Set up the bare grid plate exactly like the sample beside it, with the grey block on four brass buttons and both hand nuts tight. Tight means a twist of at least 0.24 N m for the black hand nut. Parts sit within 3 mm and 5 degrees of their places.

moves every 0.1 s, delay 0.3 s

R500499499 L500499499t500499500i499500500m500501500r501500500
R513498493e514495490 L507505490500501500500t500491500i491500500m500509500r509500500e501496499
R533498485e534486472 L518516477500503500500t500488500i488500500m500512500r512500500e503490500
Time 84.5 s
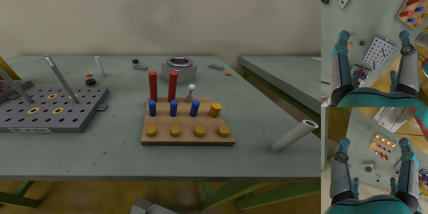C541 R537461289499600500405500531126t500427623i572500623m500572623r428500623e598439265 L458488331499600500595501469126t500573623i573500623m500427623r427500623e393460310

R547498478e544482458 L525522467501504500500t500489500i489500500m500511500r511500500e507493503
R550498476e542483451 L527525464500505500500t500491500i489500500m500511500r511500500e513504508
R548498478e537485448 L526527465500505499500t500494500i489500500m500511500r511500500
R548498479e532492450 L526527466500504499500t500495500i489500500m500511500r511500500
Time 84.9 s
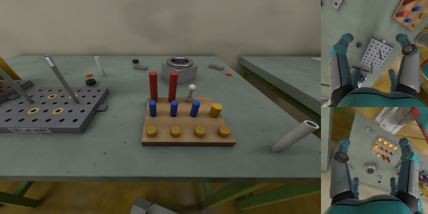C541 R546462285499600500405500532126t500427623i572500623m500572623r428500623e605436259 L463493324499600500594501466113t500563623i563500624m500437624r437500624e394458310

R548498478e529502455 L527527465500504500500t500495500i489500500m500511500r511500500
R548498478500500499500e526508458 L528527464500505500500t500494500i489500500m500511500r511500500
R548498478 L527527465500505499500t500493500i489500500m500511500r511500500
R548498478 L526527465499505499500t500492500i488500500m500512500r512500500
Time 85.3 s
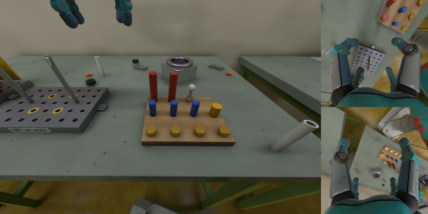C541 R568461275499600500405499532126t500427623i572500623m500572623r428500623e622430237 L474506309499600500592501460094t500555624i551500623m500449623r449500623e402461315

R548498478 L526527465499504500500t500491500i488500500m500512500r512500500
R549498478 L526527465500504500500t500491500i488500500m500512500r512500500
R549498478 L522532471500504499500t500489500i488500500m500512500r512500500
R548498478 L515539480500503499500t500488500i494500500m500506500r506500500
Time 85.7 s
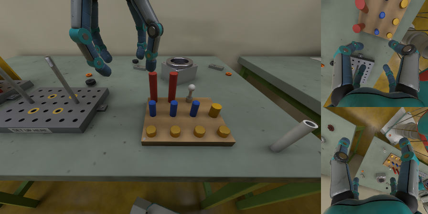C541 R590461266499600501405499531126t500427623i572500623m500572623r428500623e633435218 L486519294500600500588500453073t500547624i539500624m500461624r461500624e417470320

R547498479499500499500 L507532489t500487500i495500500m500505500r505500500
R547498479 L502515496t500497499i496500499m500504499r504500499
R535498484 L500504499t500490496i482500493m500518493r518500493
R515498492 Lt500495500i499500500m500501500r501500500
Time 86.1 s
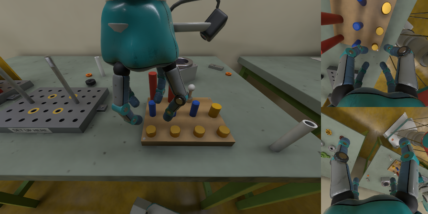C541 R609462258499600501405499531126t500427623i572500623m500572623r428500623e637440199 L494533284500600500586500449051t500536624i528500624m500472624r472500624e432481321

Lt500489497i489500495m500511495r512500495
Lt500483494i482500490m500518490r518500490
Lt500501501i506500502m500494502r494500502
hold
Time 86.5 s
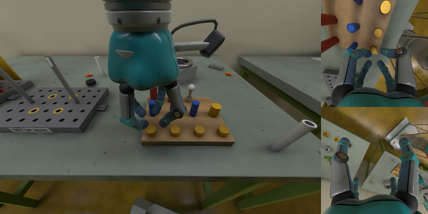C541 R623461251500600500405500531126t500427623i572500623m500572623r428500623e636441189 L495537283500600500586500449031t500525622i519500621m500481621r481500621e433484320

L500499500
hold
hold
R500497499
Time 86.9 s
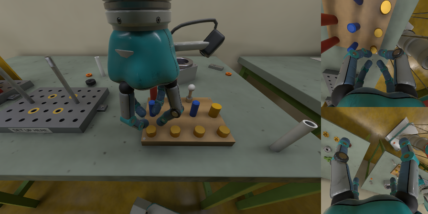C541 R623461252500600500405500531126t500427623i572500623m500572623r428500623e636441189 L495537283500600500586500449029t500523622i520500622m500480622r480500622e433484320

hold
hold
L500500499
L499512500
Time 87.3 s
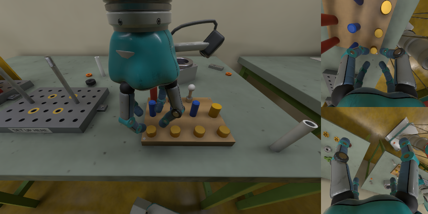C541 R623461251500600500405500531126t500427623i572500623m500572623r428500623e636441189 L495537283500600500586500449037t500525623i525500623m500475623r475500623e433484320

L499525500
L499524500
L499516500
L500507499
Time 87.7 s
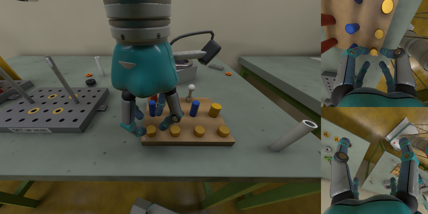C541 R623461252500600500405500531126t500427623i572500623m500572623r428500623e636441189 L495542283500600500586500449037t500525623i525500623m500475623r475500623e433486320

L500501499
hold
hold
hold
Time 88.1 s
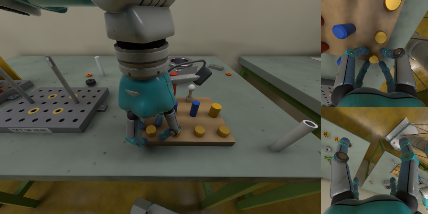C541 R623461252500600500405500531126t500427623i572500623m500572623r428500623e636441189 L495548283500600500586500449037t500525623i525500623m500475623r475500623e432491319

hold
L499497499
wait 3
L500498500t500495500i495500500m500505500r505500500
L500497500
Lt500495500i495500500m500505500r505500500
Lt500495500i495500500m500505500r506500500
Lt500495500i495500500m500505500r505500500
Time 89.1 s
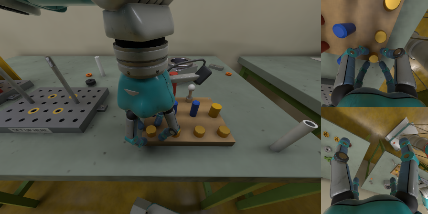C541 R623461252500600500405500531126t500427623i572500623m500572623r428500623e636441189 L495548283500600500586500449036t500524623i525500623m500475623r475500623e432490319

Lt500495500i495500500m500505500r506500500
Lt500495500i494500500m500506500r506500500
Li496500500m500504500r506500500
Lt500497499i495500498m500505498r504500498
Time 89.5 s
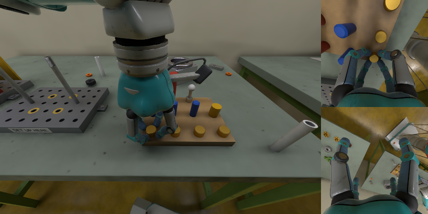C541 R623461252500600500405500531126t500427623i572500623m500572623r428500623e636441189 L495547283500600500586500449023t500518623i519500623m500481623r482500623e432490319

Lt500493496i489500494m500511494r510500494
L500498499t500489493i483500490m500517490r516500490
L500491499t500488493i483500490m500517490r517500490
L500482499t500489494
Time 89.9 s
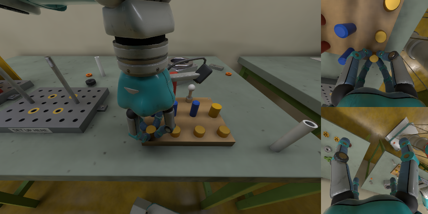C541 R623461252500600500405500531126t500427623i572500623m500572623r428500623e636441189 L495547283500600500586500449019t500515624i517500624m500483624r485500625e432490319

L499468500
L495457503
L484459511500497500500
L472467519500493500500
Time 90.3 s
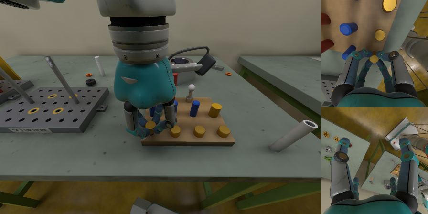C541 R623461252500600500405500531126t500427623i572500623m500572623r428500623e636441189 L495542283500600500586500449017t500514623i515500623m500485623r486500623e432488319

L464474524500492500500
L461479526500492501500
L461481526500492501500
L460480526500491500500
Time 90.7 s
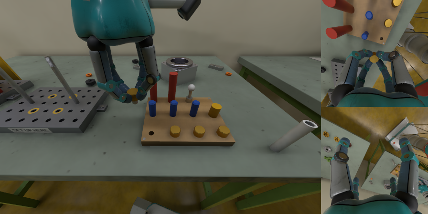C541 R623461252500600500405500531126t500427623i572500623m500572623r428500623e636441189 L486526289501600500589499455017t500514623i515500623m500485623r486500623e423477320

L459480524500491500500
L457480522500492501500
L456480519500492501500e454476468
L456480517500491500500
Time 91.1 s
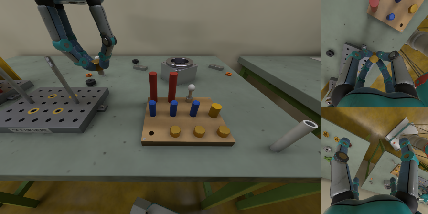C541 R623461252500600500405500531126t500427623i572500623m500572623r428500623e636441189 L468518301501600500594499467017t500514623i515500623m500485623r486500623e400469314

L455480514501491500500
L454480511501492501500
L453480510500492501500
L453482509500491500500
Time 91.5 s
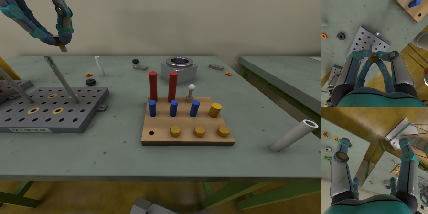C541 R623461252500600500405500531126t500427623i572500623m500572623r428500623e636441189 L452511308500600500598499478017t500514623i515500623m500485623r486500623e380459300

L454492508500491500500
L457505507500492501500
L472524505500495501500
L487541503
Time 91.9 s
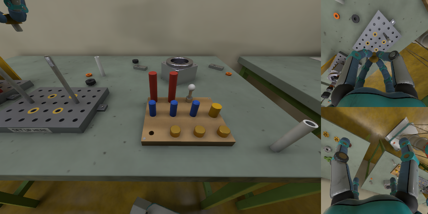C541 R623461252500600500405500531126t500427623i572500623m500572623r428500623e636441189 L429503313500600500600500493017t500514623i515500623m500485623r486500623e366450281

L496548501
L499549500
L500549499
L500546499
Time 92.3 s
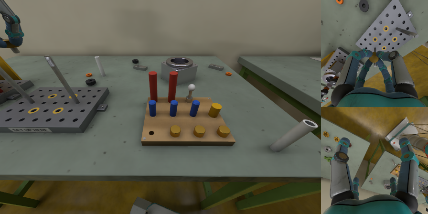C541 R623461252500600500405500531126t500427623i572500623m500572623r428500623e636441189 L418517315500600500600500499017t500514623i516500623m500485623r486500623e363447271

L500531499
L500515499
L500504499
L500500499
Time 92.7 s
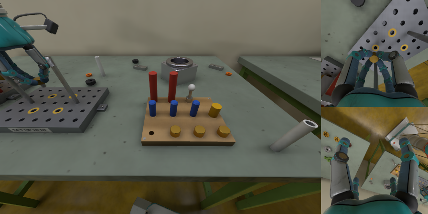C541 R623461252500600500405500531126t500427623i572500623m500572623r428500623e637441189 L418538315500600500600500499017t500514623i516500623m500485623r486500623e363456277

hold
L499499500
hold
hold
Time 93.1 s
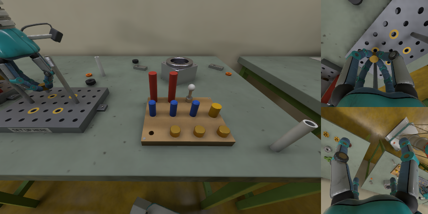C541 R623461252500600500405500531126t500427623i572500623m500572623r428500623e636441189 L418540315499600500600501499017t500514623i516500623m500485623r486500623e363458279

L502502500
L504505500
L503504500
L501502499
hold
L500500499
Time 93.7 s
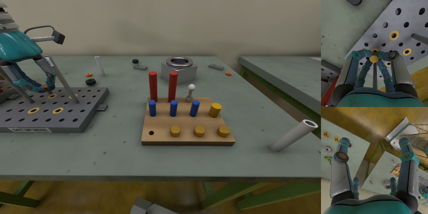C541 R623461252500600500405500531126t500427623i572500623m500572623r428500623e636441189 L419542315499600500600501499017t500514623i516500623m500485623r486500623e364459280

L499500499
hold
L500499499m501516492r515501492
Le502497502
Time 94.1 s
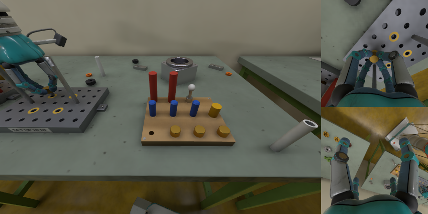C541 R623461252500600500405500531126t500427623i572500623m500572623r428500623e636441189 L419543315500600500600500499017t500514623i516500623m500485623r486500623e364460280

L500500500
L500500500
hold
L500500500
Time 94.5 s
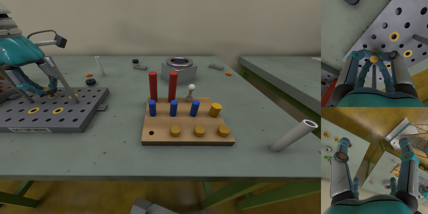C541 R623461251500600500405500531126t500427623i572500623m500572623r428500623e637441189 L419543315500600500600500499017t500514623i516500623m500485623r486500623e364460280

hold
hold
L500505500
L500508500
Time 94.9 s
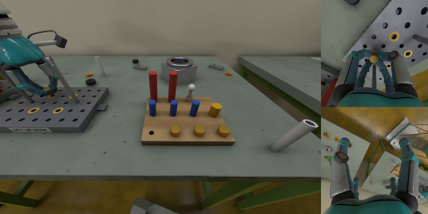C541 R623461251500600500405500531126t500427623i572500623m500572623r428500623e636441189 L419544315500600500600500499017t500514623i515500623m500485623r486500623e364459281

L500508500
hold
hold
hold
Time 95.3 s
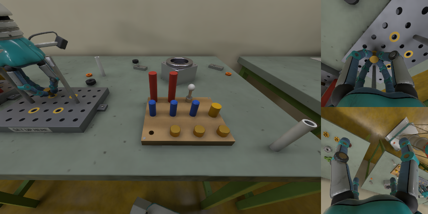C541 R623461251500600500405500531126t500427623i572500623m500572623r428500623e636441189 L419545315500600500600500499017t500514623i515500623m500484623r486500623e364460281

L500499501
L501500501
hold
hold
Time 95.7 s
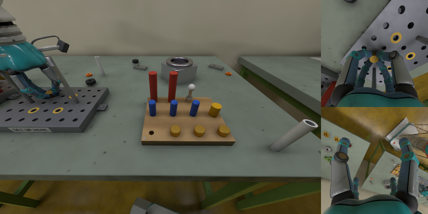C541 R623461251500600500405500531126t500427623i572500623m500572623r428500623e636441189 L419546315500600500600500499017t500514623i515500623m500484623r486500623e364461281

hold
Lt500495497i492500496m501509496r508500496
L500499501t500501500i499500500m500501500r501500500
L500498501t500502500i501500500m500499500r499500500
Lt500503500i503500500m500497500r498500500
L501496500t500503500i504500500m500496500r497500500
L501491500t500508500i508500500m500492500r492500500
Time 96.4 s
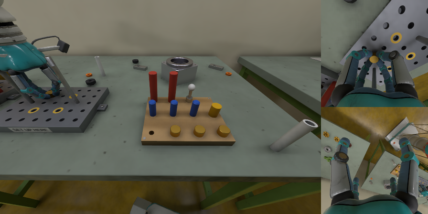C541 R623461251500600500405500531126t500427623i572500623m500572623r428500623e636441189 L419546315500600500600500499018t500515623i516500623m500484623r485500623e364461281

L500475500r491500499
L499459499t500506500r493500500
L499449499m500498500r497500500
L500445499
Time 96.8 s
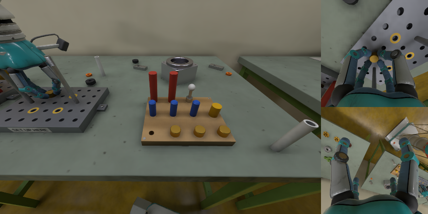C541 R623461251500600500405500531126t500427623i572500623m500572623r428500623e636441189 L420545315500600500600500499026t500519623i520500623m500480623r481500623e364460281

L500444499
L503446499
L514454497500498499500
L528466493499495499500
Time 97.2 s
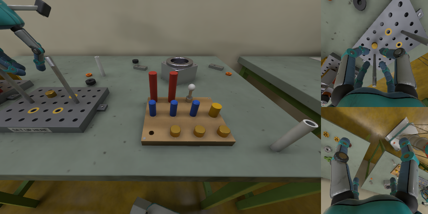C541 R623461252500600500405500531126t500427623i572500623m500572623r428500623e636441189 L419525315500600501600500499037t500525623i525500623m500475623r475500623e363451275

L540488491499493500500
L547507490500492500500
L550516489500492500500e528522549
L550517488500492500500e534521548
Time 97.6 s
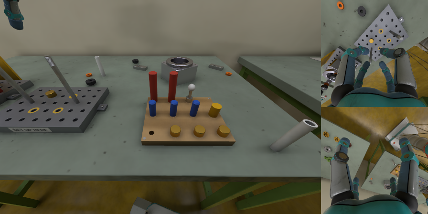C541 R623461251500600500405500531126t500427623i572500623m500572623r428500623e637441189 L426505314501600500600499502037t500525623i525500623m500475623r475500623e364448276

L550518486500492500500
L549518485500492499500
L548518484500492499500
L547518483500492500500
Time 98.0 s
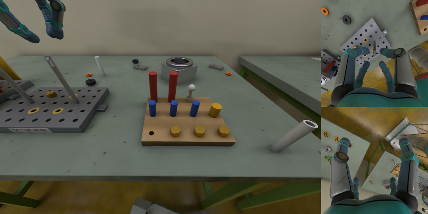C541 R623461252500600500405500531126t500427623i572500623m500572623r428500623e637441189 L444510310500600500599500512037t500525623i525500623m500475623r475500623e376458296

L547518480500491500500
L546518478500491499500
L545518477500492499500
L544518476500492500500
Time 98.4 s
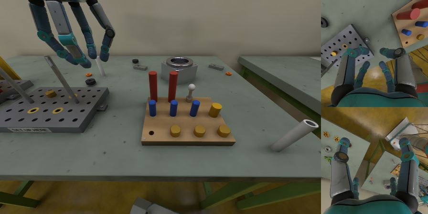C541 R623461252500600500405500531126t500427623i572500623m500572623r428500623e637441189 L468520303499600500597500525037t500525623i525500623m500475623r475500623e397468313

L544518476500492500500
L544519476500492499500
L539522478500492499500e546516496
L532526481500494499500
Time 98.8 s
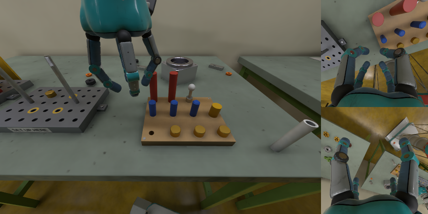C541 R623461252500600500405500531126t500427623i572500623m500572623r428500623e636441189 L488528293499600500593500538037t500525623i525500623m500475623r475500623e422477320

L518527489500497499500
L506525496
L500516500
L499506500500500500500
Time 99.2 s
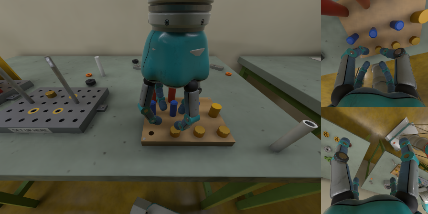C541 R623461252500600500405500531126t500427623i572500623m500572623r428500623e636441189 L506539284500600500588500548037t500525623i525500623m500475623r475500623e443485319

hold
hold
hold
L500499500
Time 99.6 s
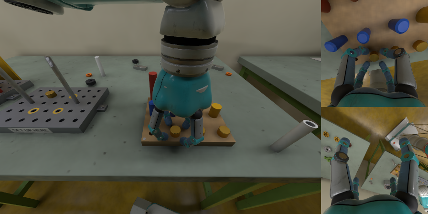C541 R623461252500600500405500531126t500427623i572500623m500572623r428500623e636441189 L507547283500600500587500549037t500525623i525500623m500475623r475500623e444490318

Lt500497500i496500500m500505499r504500500
L500497501t500496500m500506499r505500500
L499496502i495500500m500506500
Lt500496500i495500500m500505500r505500500
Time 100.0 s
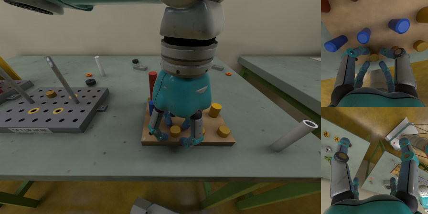C541 R623461252500600500405500531126t500427623i572500623m500572623r428500623e636441189 L507547283500600500587500549037t500525623i525500623m500475623r475500623e444490318

Lt500496500i495500500m500504500r505500500
Lt500496500i495500500m500505500r505500500
Lt500496500i495500500m500505500r505500500
Lt500496500i495500500m500505500r505500500
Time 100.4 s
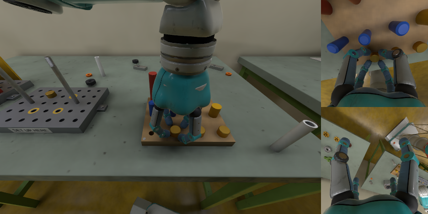C541 R623461252500600500405500531126t500427623i572500623m500572623r428500623e636441189 L507547284500600500587500549027t500521623i520500623m500481623r480500623e444490318

Lt500496501i497500500m500500499r500500499
Lt500498499i495500498m500505498r505500498
Lt500494496i489500494m500512494r512500494
Lt500493495i487500493m500514493r514500493
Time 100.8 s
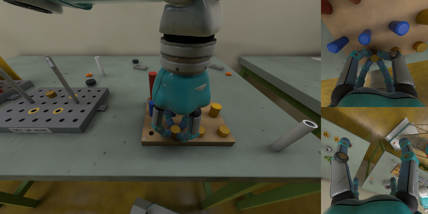C541 R623461252500600500405500531126t500427623i572500623m500572623r428500623e636441189 L507547284500600500587500549020t500517623i516500624m500484624r483500624e444490318

Li488500494m500513494r513500494
Li489500494m500512494
hold
hold
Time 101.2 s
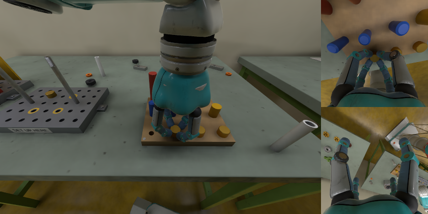C541 R623461252500600500405500531126t500427623i572500623m500572623r428500623e636441189 L507547284500600500587500549018t500516622i515500623m500485623r484500623e444490318

hold
hold
hold
L500490499
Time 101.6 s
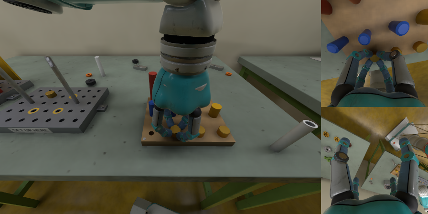C541 R623461252500600500405500531126t500427623i572500623m500572623r428500623e636441189 L507547284500600500587500549017t500515622i515500623m500485623r484500623e444490318

L499481500
L490471504500502500500
L480465509500504500500
L468468515500506500500t500492496i487500493m500514493r515500493
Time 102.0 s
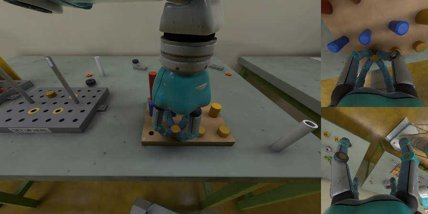C541 R623461252500600500405500531126t500427623i572500623m500572623r428500623e636441189 L507546284500600500587500549017t500515622i515500623m500485623r484500623e444489318

L459474519500509500500
L455478521500510500500
L455479520500509501500
L455478520500509501500
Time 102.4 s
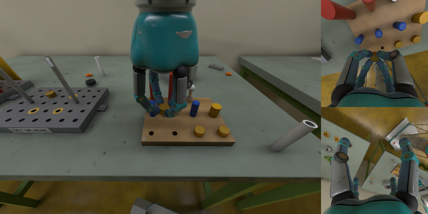C541 R623461252500600500405500531126t500427623i572500623m500572623r428500623e636441189 L499533288500600500590500544017t500515622i515500623m500485623r484500623e434481320

L455478520500509500500
L455479519500509500500
L455478519501510501500
L455478519501510501500
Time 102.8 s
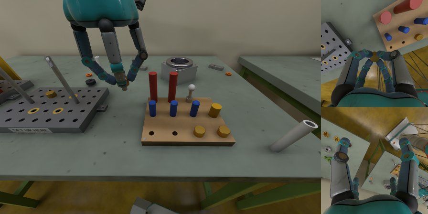C541 R623461252500600500405500531126t500427623i572500623m500572623r428500623e636441189 L482525296500600500595500532017t500515622i515500623m500485623r485500623e410473318

L454478518500509500500
L453479518500509500500
L454483518500510500500
L460501516500509501500
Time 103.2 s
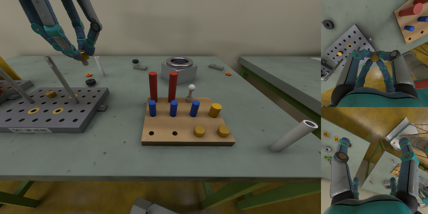C541 R623461252500600500405500531126t500427623i572500623m500572623r428500623e636441189 L459515305500600501599500516017t500515622i515500623m500485623r485500623e387464307

L467521513500507501500
L481537508e491503489
L493547502t500491496i486500493m500515493r515500492e498514501
L500551500t500490495i484500491m500516491r517500491e502522508
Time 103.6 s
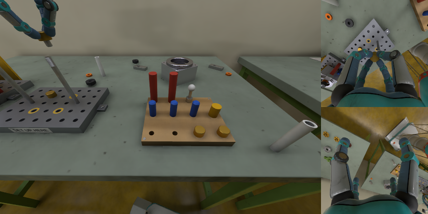C541 R623461252500600500405500531126t500427623i572500623m500572623r428500623e636441189 L442509312501600500600499504017t500515622i515500623m500485623r485500623e371457290

L500549499i484500492
L500532499501500500500
L500515499
L500504499t500492496i487500493m500513493r514500493
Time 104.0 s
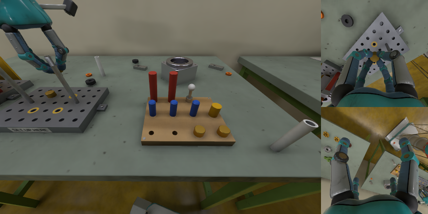C541 R623461251500600500405500531126t500427623i572500623m500572623r428500623e636441189 L435530315500600499600500499017t500515622i515500623m500485623r485500623e369462289

L500501499t500494497i489500495m500511495r512500494
hold
hold
hold
